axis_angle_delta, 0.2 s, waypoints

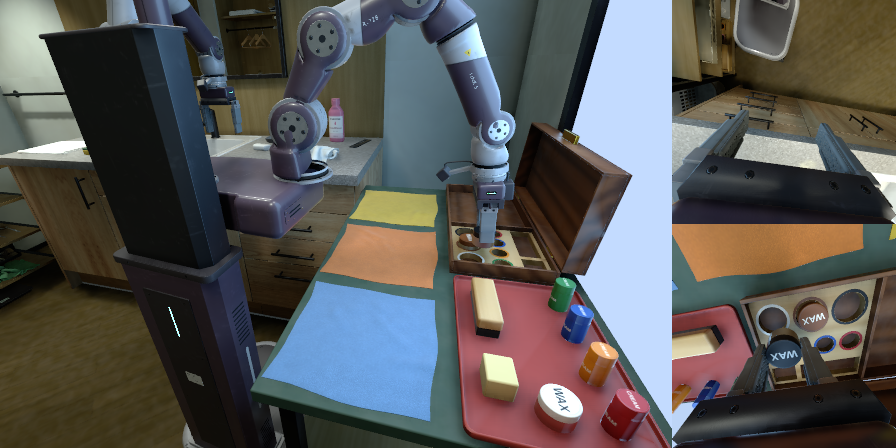R 151 -579 86, 0 -10 -99, 100 10 -1, 45. L 307 213 256, -1 1 -100, -10 100 1, 94. Base. Camera -540 -509 431, 82 34 -45, 36 -93 -4

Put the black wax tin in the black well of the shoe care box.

right position: 5.2 1.6 -0.1; rotation: 0.46 -0.87 0.17 0.6; gripper: 4.0
left position: 0.0 0.0 0.0; rotation: -0.93 -0.37 -0.01 0.1
base: 0.0 0.0 0.0
